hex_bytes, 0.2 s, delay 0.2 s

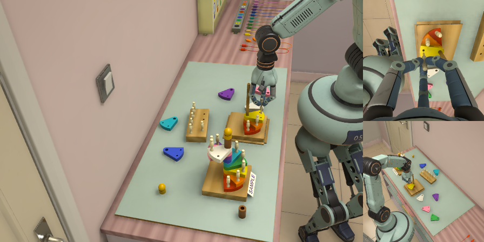R 243 825 1138, 0 100 0, -70 0 72, 6, tips 0 -9 146, 11 7 146, -10 6 146. Base. Camera 978, -4 62 79, 100 7 0

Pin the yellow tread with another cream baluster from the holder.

7F780986A800800800FFF800800800800800800800800800800800800
